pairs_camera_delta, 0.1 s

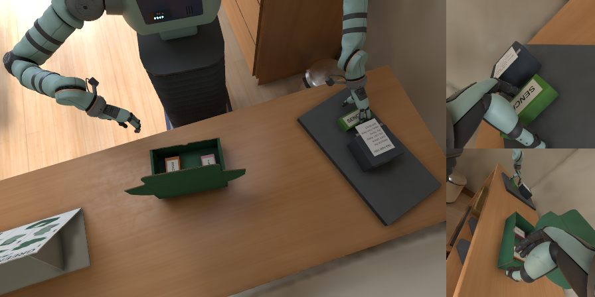R -295 -70 921, 11 44 89, 96 18 -21, 29, tips 13 18 105, 18 60 105, 3 60 105. L 467 -122 1032, 10 45 89, -48 -76 44, 81, tips 13 11 103, 18 -88 105, 4 -90 106. Base. Camera 983, -3 -34 -94

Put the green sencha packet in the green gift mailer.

R: position x=-1 y=+1 z=+0 rotation rx=+0.0 ry=-0.1 rz=-0.2 grip=+1 thumb thumb_x=+0 thumb_y=+0 thumb_z=+0 index index_x=+0 index_y=-1 index_z=+0 middle middle_x=+0 middle_y=+0 middle_z=+0 | L: position x=+0 y=+0 z=+0 rotation rx=+0.0 ry=+0.0 rz=+0.0 thumb thumb_x=+0 thumb_y=-4 thumb_z=+1 index index_x=+0 index_y=+1 index_z=+0 middle middle_x=+0 middle_y=+1 middle_z=+0 | base forward=+0 left=+0 turn_left=+0.0
